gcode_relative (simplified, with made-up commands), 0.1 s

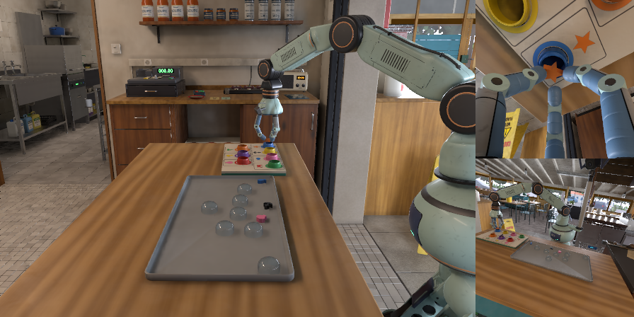R 569 -311 56, 1 0 -100, 74 -67 1, 21, tips 0 -20 146, 17 10 146, -14 8 146. Base. Camera 177 991 389, 36 -89 -30, -93 -37 -1

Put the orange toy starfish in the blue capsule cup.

G91 G1 X-0.2 Y0.5 Z-0.8 A0.0 B0.0 C0.0 S20.0
M100 (index) 1.0 0.7 0.1
